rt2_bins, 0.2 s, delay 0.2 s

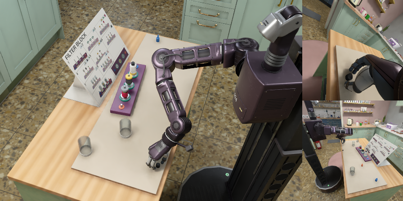R 405 59 28, 0 0 -100, 92 39 0, 28, tips 13 19 104, 20 59 105, 5 60 105, -8 34 56, -18 33 50. Base. Camera 562 749 1168, -11 -67 -74, -99 13 4

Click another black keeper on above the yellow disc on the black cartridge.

0 128 128 128 128 128 128 205 128 130 128 128 126 128 128 125 128 128 128 128 128 128 128 128 128 128
